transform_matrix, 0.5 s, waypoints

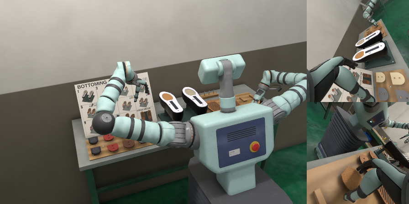R 411 -429 19, 0 1 -100, -29 96 0, 65, tips 12 1 104, 18 78 105, 3 78 105. L 435 285 249, 0 0 -100, -58 82 0, 81, tips 13 10 103, 18 -89 104, 3 -90 105. Base. Camera -710 601 913, 82 -27 -51, -33 -94 -4
right matrix: -0.956 -0.292 0.003 0.411 -0.292 0.956 0.005 -0.429 -0.004 0.004 -1.000 0.019; gripper: 0.065; thumb: 0.012 0.001 0.104; index: 0.018 0.078 0.105; middle: 0.003 0.078 0.105
left matrix: -0.816 -0.578 -0.001 0.435 -0.578 0.816 -0.001 0.285 0.002 -0.001 -1.000 0.249; gripper: 0.081; thumb: 0.013 0.010 0.103; index: 0.018 -0.089 0.104; middle: 0.003 -0.090 0.105
base: 0.000 0.000 0.000

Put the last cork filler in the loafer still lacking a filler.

right matrix: -0.956 -0.292 0.004 0.411 -0.292 0.956 0.005 -0.429 -0.005 0.003 -1.000 0.019; gripper: 0.050; thumb: 0.013 0.009 0.104; index: 0.018 0.070 0.105; middle: 0.003 0.070 0.105
left matrix: -0.816 -0.578 -0.001 0.435 -0.578 0.816 -0.002 0.285 0.002 -0.001 -1.000 0.249
